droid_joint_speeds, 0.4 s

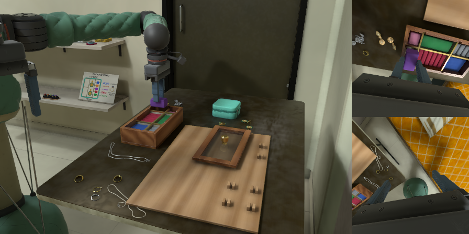R joints 100 33 -86 99 99 -98 67, 772 -67 247, 0 0 -100, 0 -100 0, 110. L joints 85 88 -84 129 90 -91 65, 535 490 93, 0 0 -100, 41 -91 0, 31. Torso joints 492. Camera 1320 -184 441, -66 64 -38, 70 72 -1

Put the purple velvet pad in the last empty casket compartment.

[0.00, 0.00, 0.00, 0.00, 0.00, 0.00, 0.00, 0.00, -0.03, 0.00, -0.02, 0.00, -0.03, 0.04, 0.00, 0.79, 0.000]
